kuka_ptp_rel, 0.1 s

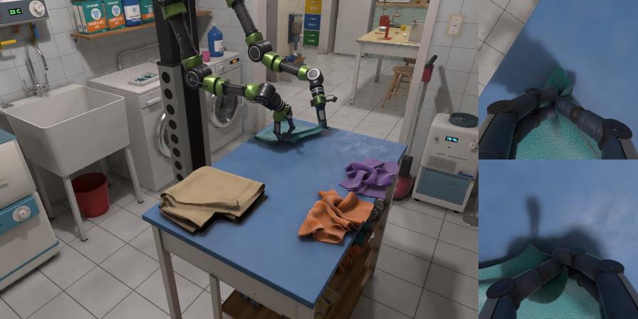R joints -5 12 79 35 -60 115, 610 -119 912, 16 0 -99, -52 -85 -8, 0, tips 0 -3 140, 12 2 141, -12 10 145. L joints -5 25 58 42 -52 101, 696 111 907, 25 -1 -97, 45 -88 13, 0, tips 0 5 141, 12 -9 144, -12 -8 144. Torso joints 780. Base. Camera 1268 -1390 1638, -51 70 -51, 82 57 -3

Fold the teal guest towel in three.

R: PTP_REL {A1 -0.20, A2 0.20, A3 -0.95, A4 -0.39, A5 0.90, A6 -0.06}
L: PTP_REL {A1 0.05, A2 1.03, A3 -2.29, A4 0.78, A5 0.88, A6 -1.21}
